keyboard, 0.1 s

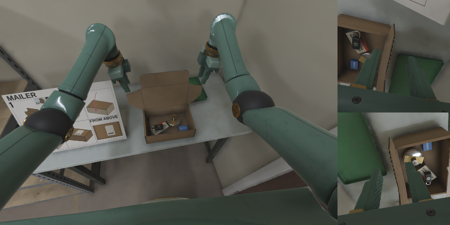R 147 438 506, -15 99 -1, 16 1 -99, 34. L -177 437 458, 13 99 7, -17 -4 98, 38. Base. Camera 693, 0 81 59, 100 0 0

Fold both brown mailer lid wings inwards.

L> f1 s1
